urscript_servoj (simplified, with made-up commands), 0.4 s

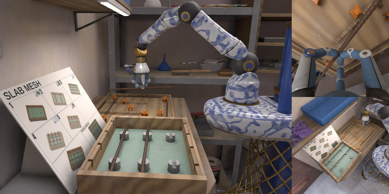R joints 2 45 -34 85 26 60 35, 537 -219 95, -3 -1 -100, 22 -97 0, 5, tips 0 -16 133, 6 5 133, -7 4 133. Torso joints 527. Base. Camera 448 1049 390, 5 -96 -26, -100 -5 1
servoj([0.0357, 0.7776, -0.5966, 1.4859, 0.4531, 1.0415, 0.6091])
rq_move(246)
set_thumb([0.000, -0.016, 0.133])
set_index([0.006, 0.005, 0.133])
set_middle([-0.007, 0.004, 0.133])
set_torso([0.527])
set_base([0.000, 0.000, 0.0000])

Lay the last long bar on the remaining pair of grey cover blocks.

servoj([-0.1717, 0.6336, -0.4917, 1.6998, 0.3006, 1.0006, 0.4063])
rq_move(255)
set_thumb([0.000, -0.009, 0.129])
set_index([-0.002, -0.001, 0.126])
set_middle([0.003, -0.002, 0.126])
set_base([0.000, 0.000, -0.0001])
